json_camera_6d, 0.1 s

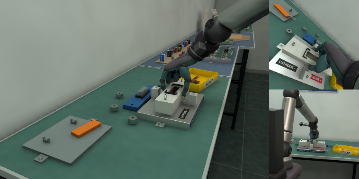R 134 5 756, 0 93 37, -90 -16 41, 33, tips 16 14 124, 16 79 126, 7 45 63, -10 42 56, -22 42 51. Camera 346, 0 -93 -36
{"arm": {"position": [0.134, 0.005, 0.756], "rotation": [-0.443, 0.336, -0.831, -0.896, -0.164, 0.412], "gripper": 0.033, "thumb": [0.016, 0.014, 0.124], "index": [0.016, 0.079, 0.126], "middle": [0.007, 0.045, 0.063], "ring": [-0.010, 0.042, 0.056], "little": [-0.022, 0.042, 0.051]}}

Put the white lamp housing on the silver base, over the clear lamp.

{"arm": {"position": [0.134, 0.010, 0.758], "rotation": [-0.444, 0.337, -0.830, -0.896, -0.164, 0.412], "gripper": 0.018, "thumb": [0.018, 0.044, 0.118], "index": [0.019, 0.050, 0.118], "middle": [0.007, 0.045, 0.063], "ring": [-0.011, 0.042, 0.057], "little": [-0.022, 0.042, 0.051]}}
